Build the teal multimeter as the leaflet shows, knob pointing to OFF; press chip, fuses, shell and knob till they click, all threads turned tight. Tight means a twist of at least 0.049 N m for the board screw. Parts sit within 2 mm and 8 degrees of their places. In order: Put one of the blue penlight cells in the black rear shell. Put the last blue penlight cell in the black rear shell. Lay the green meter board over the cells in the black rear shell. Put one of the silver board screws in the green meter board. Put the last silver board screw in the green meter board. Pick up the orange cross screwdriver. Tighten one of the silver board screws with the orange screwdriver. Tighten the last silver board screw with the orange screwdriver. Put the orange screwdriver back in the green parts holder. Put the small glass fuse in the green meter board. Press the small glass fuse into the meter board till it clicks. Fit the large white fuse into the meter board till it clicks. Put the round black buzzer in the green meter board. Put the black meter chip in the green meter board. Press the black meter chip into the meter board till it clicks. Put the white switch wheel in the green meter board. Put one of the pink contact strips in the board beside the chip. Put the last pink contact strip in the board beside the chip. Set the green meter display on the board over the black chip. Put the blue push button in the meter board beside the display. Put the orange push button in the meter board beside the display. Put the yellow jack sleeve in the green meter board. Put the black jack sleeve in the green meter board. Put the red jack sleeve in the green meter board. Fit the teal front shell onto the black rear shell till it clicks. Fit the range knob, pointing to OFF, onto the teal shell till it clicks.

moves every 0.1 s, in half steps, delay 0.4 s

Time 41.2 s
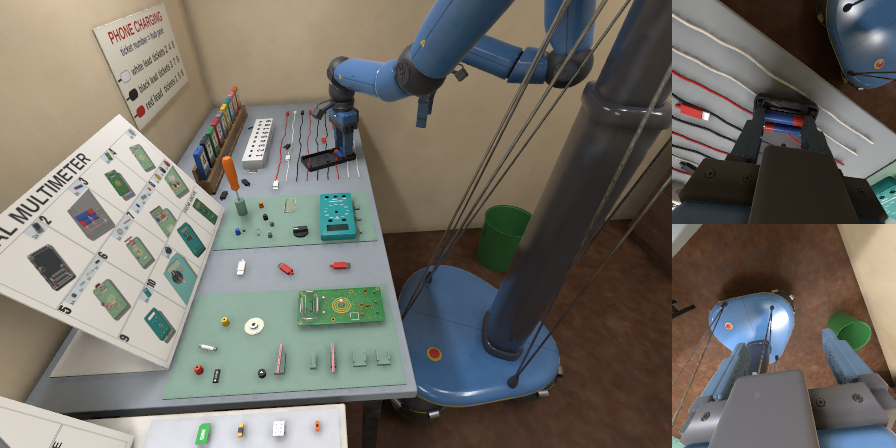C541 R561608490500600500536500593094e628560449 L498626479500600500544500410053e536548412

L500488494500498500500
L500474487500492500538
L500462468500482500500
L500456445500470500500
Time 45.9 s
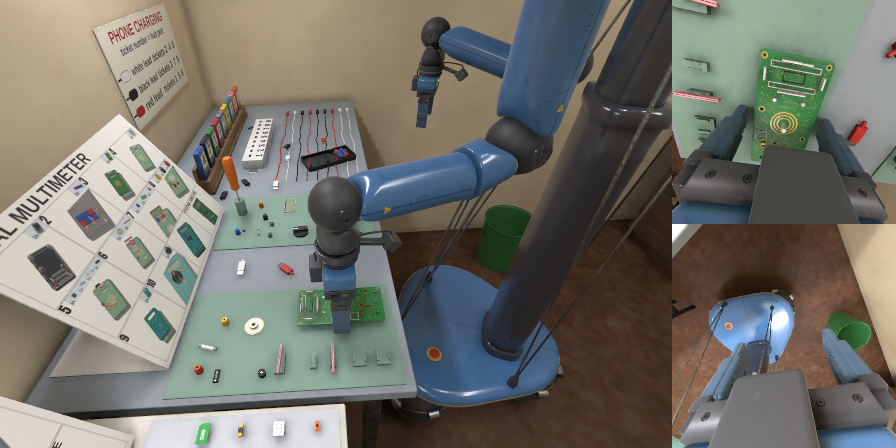C541 R561608490500600500536500593094e628560449 L495628335500600500496500600090e568566367

L500500500500500500494
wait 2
L499486504
L500472511
L502456531500496500500
L502446554500494500500
L500458585500492500500
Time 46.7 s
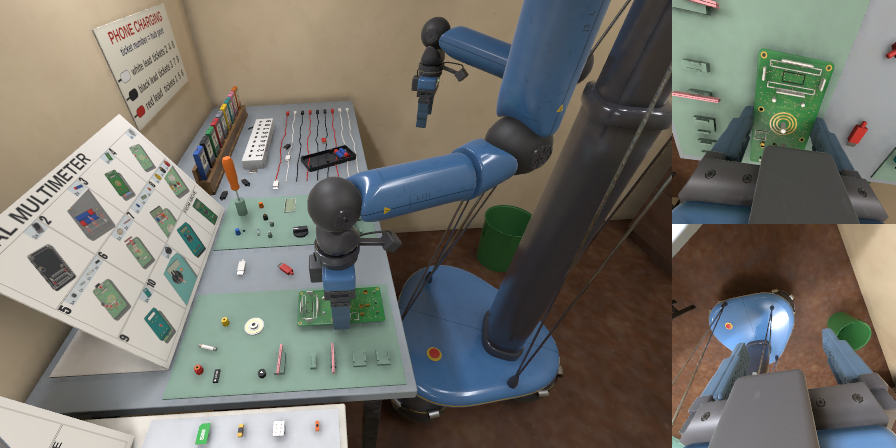C541 R561608490500600500536500593094e628560449 L494628335500600500496500600074e568566367

L500478608502490499500
L500490623502488499500
L501498631502488499500
L502500633502488499500
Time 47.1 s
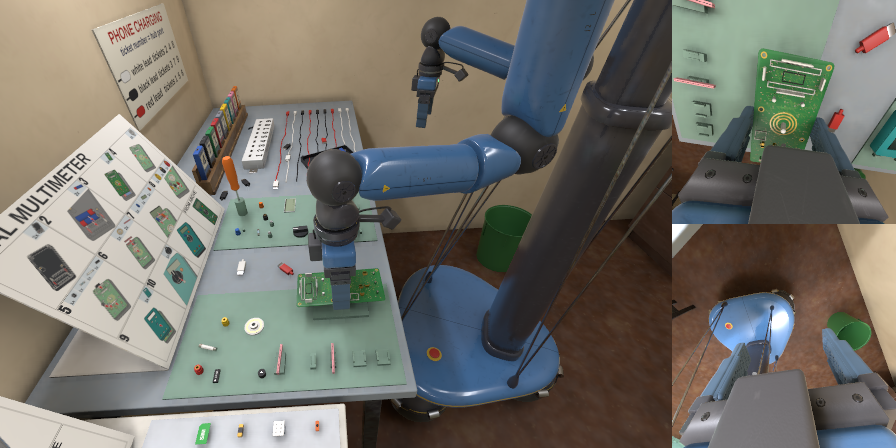C541 R561608490500600500536500593094e628560449 L494619342500600500493500600074e570566367

L500500633503486501500
L500502633503486501500
L500500633502486499500
L500500633504488499500
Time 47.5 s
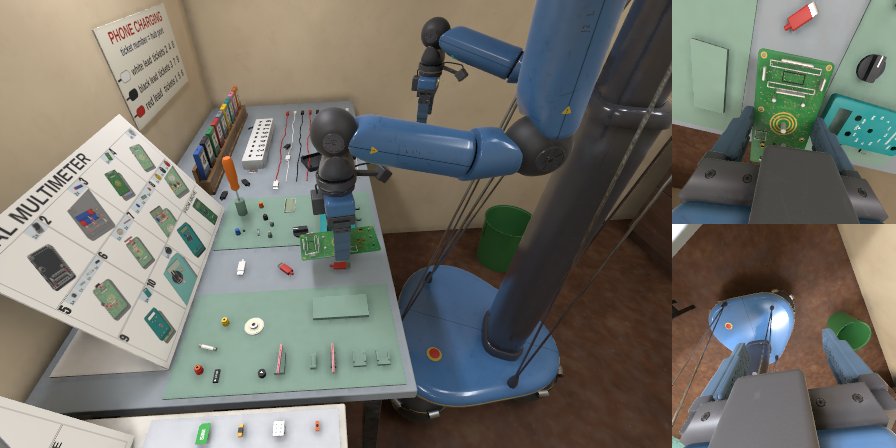C541 R561608490500600500536500593094e628560449 L495616372500600499484501599074e573566363

L500500633504488499500
L500500633502486499500
L501500635502486499500
L501500635502488499500
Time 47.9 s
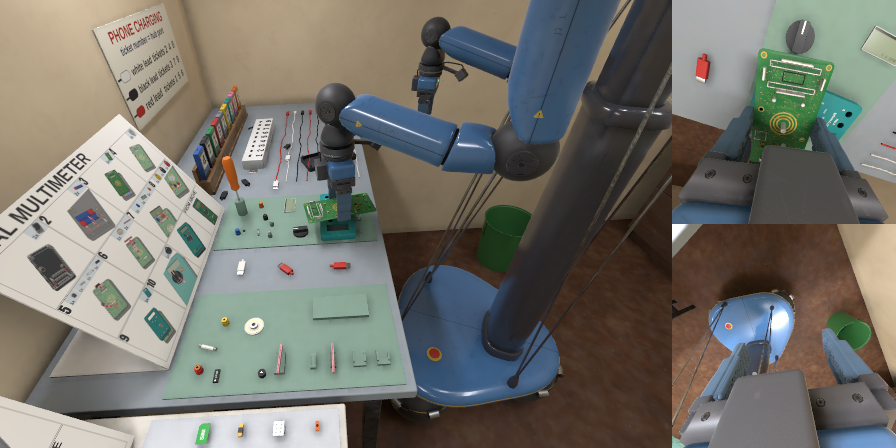C541 R561608490500600500536500593094e628560449 L495616397500600499475501597074e566566363

L501498629503488501500
L500500610503488501500
L499504589502492499500
L500512561502494499500
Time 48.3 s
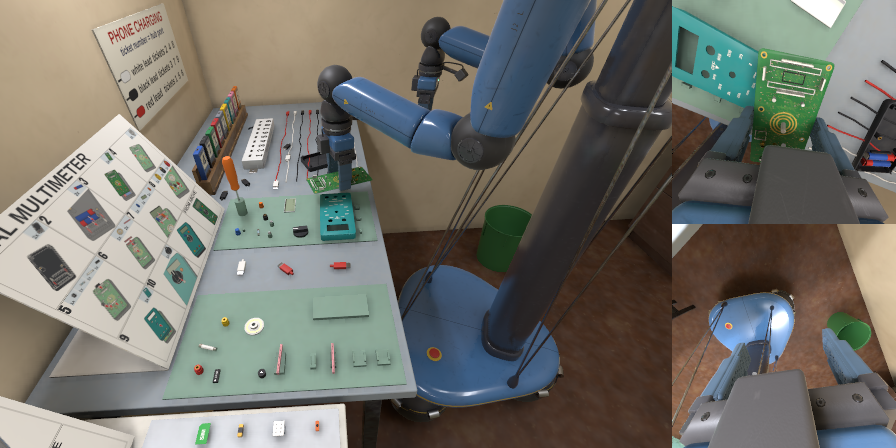C541 R561608490500600500536500593094e628560449 L495616426500600499465501594074e554565373

L500518536
L499512515
L499504504
L500500500
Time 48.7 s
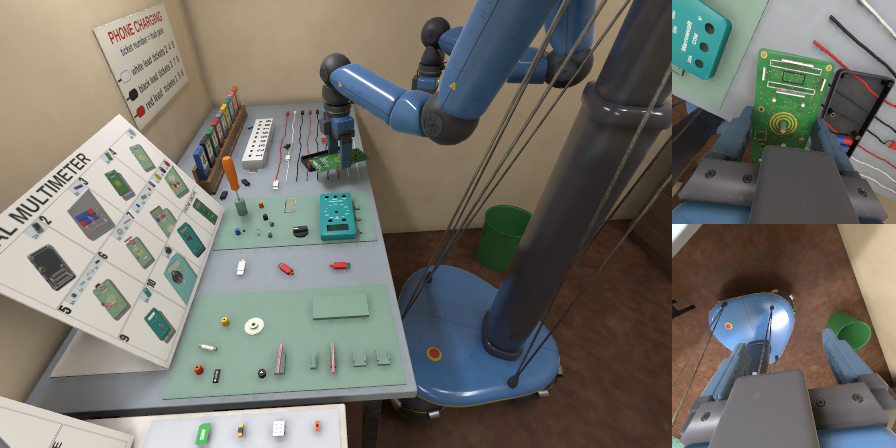C541 R561608490500600500536500593094e628560449 L495617450500600500458500591074e544561388

hold
hold
L498500505
L495500510
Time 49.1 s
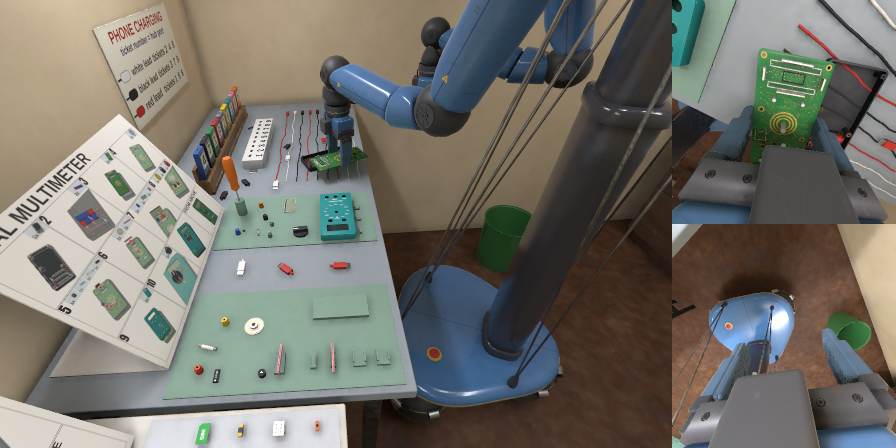C541 R561608490500600500536500593094e628560449 L495620455500600500457500590074e543560391

L491498518
L488498525
L483498538
L480498545
L476500547
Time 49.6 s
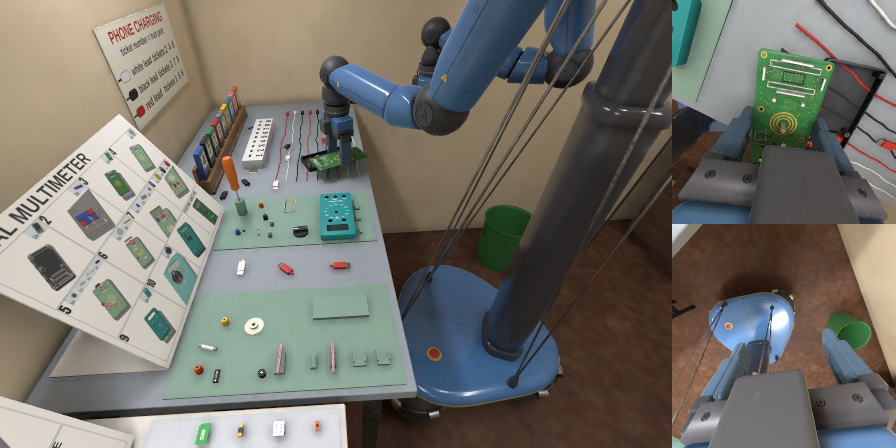C541 R561608490500600500536500593094e628560449 L494620457500600500457500590074e542559393

L479502543
L483506536
L488512527
L493520515
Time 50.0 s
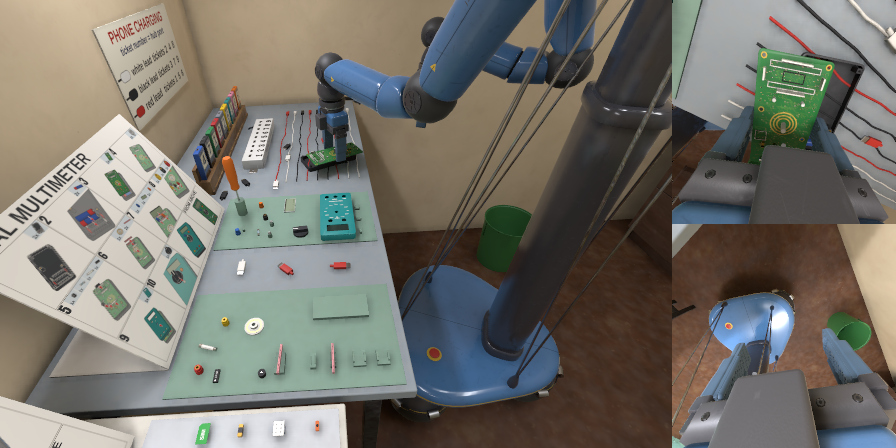C541 R561608490500600500536500593094e628560449 L491620464500600500457500590074e538555399

L496524508
L499520503
L500514500
L500506500
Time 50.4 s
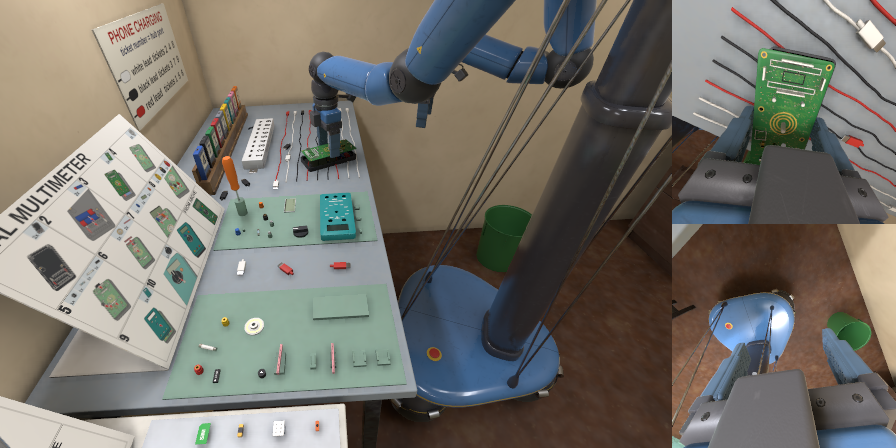C541 R561608490500600500536500593094e628560449 L487621472500600500457500590074e532549407

hold
hold
L500500500500500500510
L500500500500500500509
